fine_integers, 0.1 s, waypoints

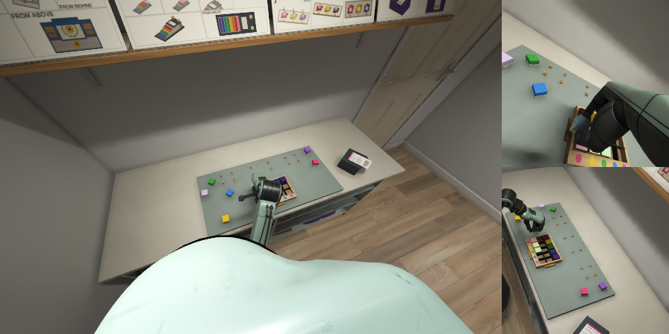R 439 -248 99, 0 0 -100, 93 -37 0, 15, tips 20 31 148, 21 77 149, 8 54 76, -13 51 67. Base. Camera 96 -34 826, 54 -28 -79, -46 -89 0
43894,-24758,9865,25961,17624,24,1521,1951,3122,14801,2059,7721,14949,815,5386,7592,-1334,5139,6735,0,0,0

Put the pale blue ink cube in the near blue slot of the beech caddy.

41788,-31999,9894,24782,19174,-117,71,2044,4263,14543,2168,6622,14661,815,5406,7569,-1332,5169,6709,25,0,-1
